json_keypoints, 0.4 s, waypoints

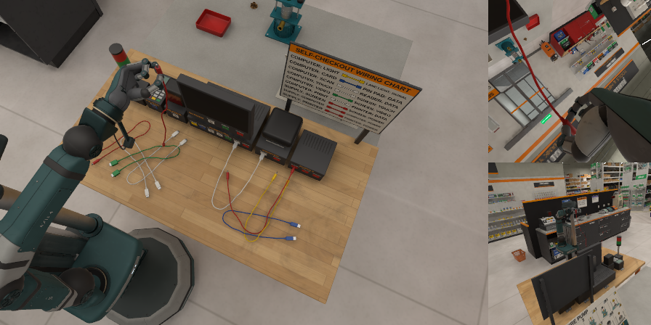R 174 581 1514, 70 70 15, -71 71 0, 2, tips 19 33 108, 21 54 107, 6 45 62. Base. Camera 531 264 2088, -15 31 -94, 90 43 0
{"arm": {"points": [89.9, 497.0, 1495.7, 181.6, 573.1, 1513.7, 166.3, 588.4, 1513.8], "thumb": [19.1, 32.8, 107.7], "index": [21.2, 53.6, 107.2], "middle": [6.5, 45.1, 62.2]}, "base": [0.0, 0.0, 0.000]}

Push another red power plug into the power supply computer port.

{"arm": {"points": [90.1, 497.2, 1495.8, 181.4, 573.7, 1513.7, 167.3, 587.9, 1513.8], "thumb": [19.7, 38.6, 104.8], "index": [20.8, 44.3, 101.0], "middle": [6.5, 45.2, 62.1]}, "base": [-0.2, 0.0, -0.003]}
